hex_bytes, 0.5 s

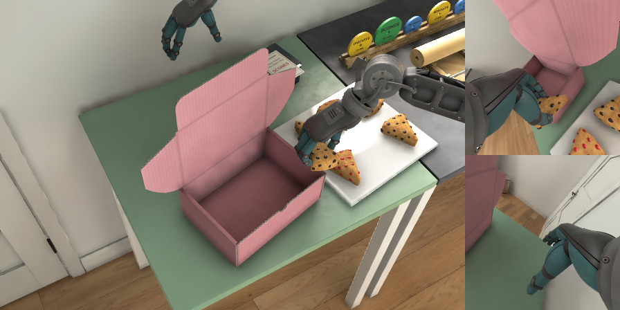R -90 762 918, 0 100 0, -87 0 -49, 96, tips 15 -12 123, 21 106 124, 4 106 125, -13 107 122. L 182 865 697, 1 100 0, 95 -1 32, 41, tips 15 -16 124, 21 -68 125, 4 -76 126, -13 -80 121. Base. Camera 1009, 0 79 62, 100 1 0

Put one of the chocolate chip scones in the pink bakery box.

8008008008008008000008008008008008008008008008008008008007B34CB82380D8059C5B908007F47FF800800800800800800800800800800800800
